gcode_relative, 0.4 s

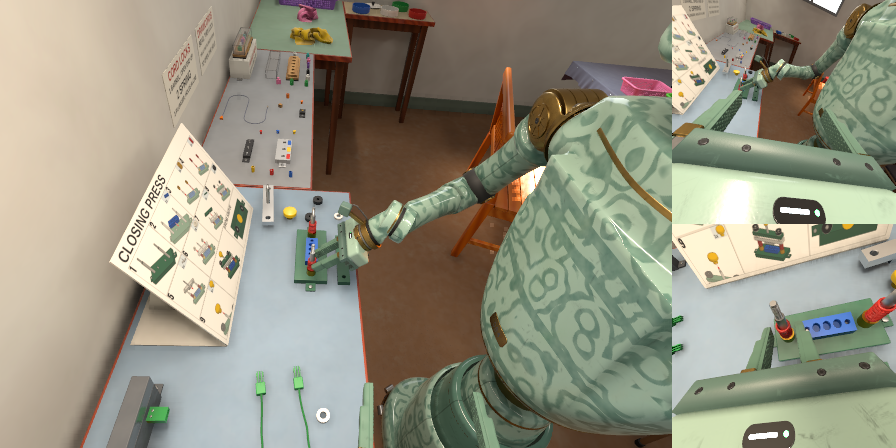R 458 -239 66, 76 1 -65, 0 -100 0, 30. L 358 172 315, -14 -97 -18, -99 12 10, 110. Base. Camera 503 326 738, -10 -71 -70, -99 4 10

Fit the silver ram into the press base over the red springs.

T1 G91 G1 X-19.9 Y-19.4 Z27.3 A-0.3 B0.5 C-2.3 S36.4
